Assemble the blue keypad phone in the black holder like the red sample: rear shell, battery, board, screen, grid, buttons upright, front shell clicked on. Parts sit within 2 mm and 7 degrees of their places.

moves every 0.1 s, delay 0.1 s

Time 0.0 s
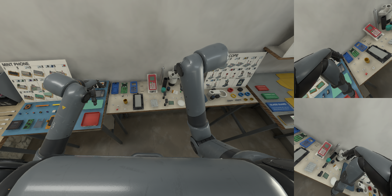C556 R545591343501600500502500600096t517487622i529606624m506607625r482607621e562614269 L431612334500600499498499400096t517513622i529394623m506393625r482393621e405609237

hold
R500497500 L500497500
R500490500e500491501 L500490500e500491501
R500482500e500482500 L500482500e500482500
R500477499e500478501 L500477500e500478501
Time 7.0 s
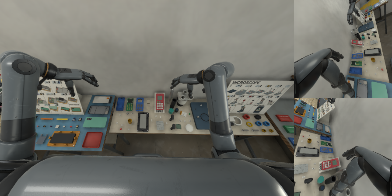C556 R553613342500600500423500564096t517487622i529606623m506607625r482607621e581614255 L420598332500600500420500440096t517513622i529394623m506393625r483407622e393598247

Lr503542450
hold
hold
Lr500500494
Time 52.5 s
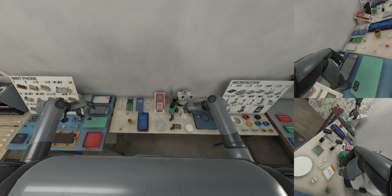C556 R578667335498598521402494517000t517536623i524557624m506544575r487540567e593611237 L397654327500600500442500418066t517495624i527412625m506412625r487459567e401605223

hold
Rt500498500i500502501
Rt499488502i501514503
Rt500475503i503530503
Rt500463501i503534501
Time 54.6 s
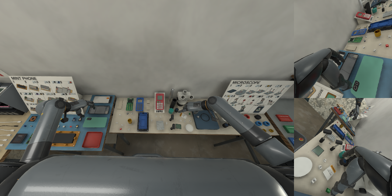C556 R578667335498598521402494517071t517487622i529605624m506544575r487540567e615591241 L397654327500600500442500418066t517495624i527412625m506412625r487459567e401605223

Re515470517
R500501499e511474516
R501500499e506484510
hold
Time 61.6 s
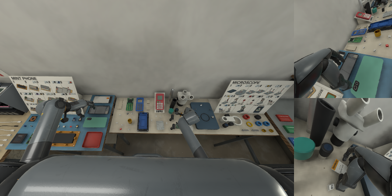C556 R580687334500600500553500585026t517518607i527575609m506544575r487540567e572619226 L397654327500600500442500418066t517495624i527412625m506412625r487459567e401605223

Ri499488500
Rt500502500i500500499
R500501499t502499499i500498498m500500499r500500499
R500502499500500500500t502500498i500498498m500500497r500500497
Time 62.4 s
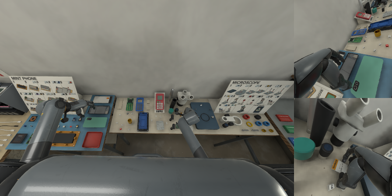C556 R580687334500600500553500585019t517521608i526569609m506544572r487540563e572619226 L397654327500600500442500418066t517495624i527412625m506412625r487459567e401605223

Rm500500497r500500497
R500499500i500495499m500500497r500500497
R500498500
R500496500t501504499m500500497r500501498
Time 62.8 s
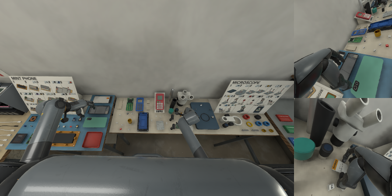C556 R580687334500600500553500585019t517522608i526570609m506544568r487540560e572619225 L397654327500600500442500418066t517495624i527412625m506412625r487459567e401605223

R500495500
R500494500m500500497r500501498
R500493500
hold
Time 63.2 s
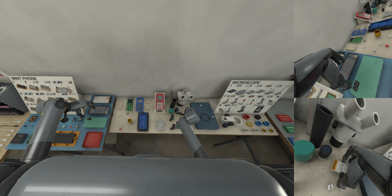C556 R580685334500600500553500585019t517522608i526569610m506544565r487541557e572619225 L397654327500600500442500418066t517495624i527412625m506412625r487459567e401605223

Ri500495498m500501499r500501499
hold
hold
R500499499500508500500
R500498498500516500500e490503503
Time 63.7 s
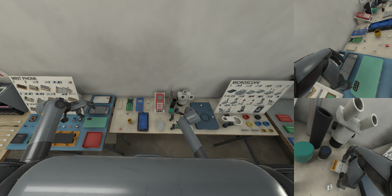C556 R580684334500600500553500585019t517522608i526569610m506545564r486542556e572618225 L397654327500600500442500418066t517495624i527412625m506412625r487459567e401605223

R499498498501518500500e495502505
R499499498501518499500e499501507
R499499498500518500500e499501509
R500499498500518500500e500501511
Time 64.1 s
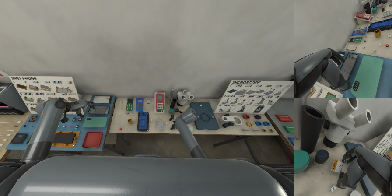C556 R580683333500600501570499571019t517522608i526569610m506545564r486542556e569619227 L398654327500600500442500418066t517495624i527412625m506412625r487459567e402605223

R499500498500518500500e500501512
R499500499500519500500e500501513
R499500499500518500500e499501514
R499500499500518500500e500501514
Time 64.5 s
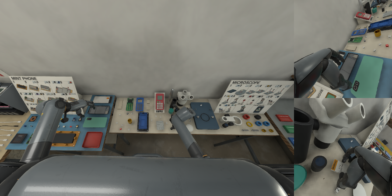C556 R579683332500600502587499549019t517522608i526569610m506545564r486542556e569620231 L397654327500600500442500418066t517495624i527412625m506412625r487459567e401605223

R499501498500518500500e500501515
R499501498500518500500e500500516
R499500499500518500500e499499517
R499501499500518500500e499499517
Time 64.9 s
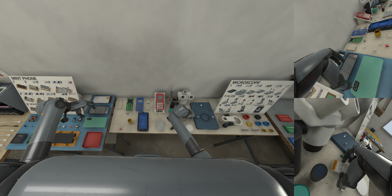C556 R579683332501600503598499519019t517522608i526569610m506545564r486542556e569620238 L397654327500600500442500418066t517495624i527412625m506412625r487459567e401605223

R499502499500518500500e498500517
R499501500500517500500e498499517
R499500500499510500500
R500500500499503500500
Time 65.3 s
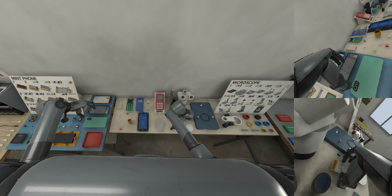C556 R578684331502600503600499492019t517522608i526569610m506545564r486542556e569620245 L397654327500600500442500418066t517495624i527412625m506412625r487459567e402605223

hold
hold
R500501500
R500502500
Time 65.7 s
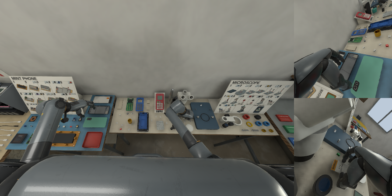C556 R578684332502600502599499489019t517522608i526569610m506545564r486542556e568620246 L397655327500600500442500418066t517495624i527412625m506412625r487459567e402605223

R500503500
R500505500
R500506500
R500505500
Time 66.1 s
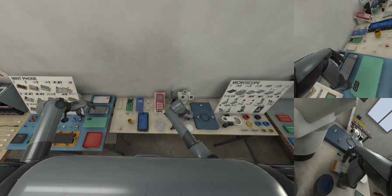C556 R578686332502600502599499489019t517522608i526569610m506545564r486542556e568620246 L397654327500600500442500418066t517495624i527412625m506412625r487459567e402605223

R500505500
R500506499
R500500500
hold
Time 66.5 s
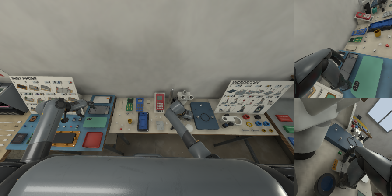C556 R578687332502600503599498489019t517522608i526570609m506545564r486542556e568620247 L398655327500600500442500418066t517495624i527412625m506412625r487459567e402605224

hold
hold
R500500499
hold
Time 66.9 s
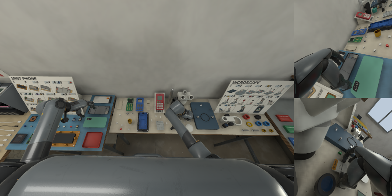C556 R578687332502600502599499489019t517522608i526569609m506545564r486542556e568620246 L397655327500600500442500418066t517495624i527412625m506412625r487459567e401605223

Rt501503499i500496499
Rt500501500i500499500
Rt500499500i500501500
Rt500498500i500502500
Rt500497500i500503500
Rt500495500i500506500m500499503r500499503
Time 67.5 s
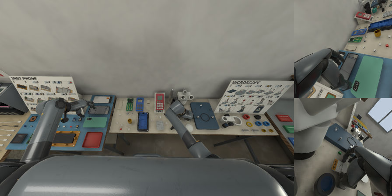C556 R578687331502600502599499489021t517521608i526571609m506545564r486542556e568620246 L397654327500600500442500418066t517495624i527412625m506412625r487459567e402605223

Rm500500506r500498506
Rm500500506r500498508
Rm500500506
Rm500500505r500500504
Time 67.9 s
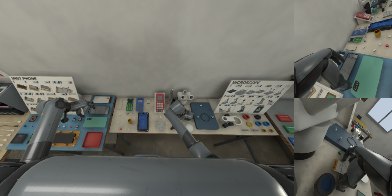C556 R578687331502600502599499489028t517516608i527576609m506545569r487540563e568620246 L397654327500600500442500418066t517495624i527412625m506412625r487459567e402605223

Rm500499505r500500503
hold
hold
R500492500
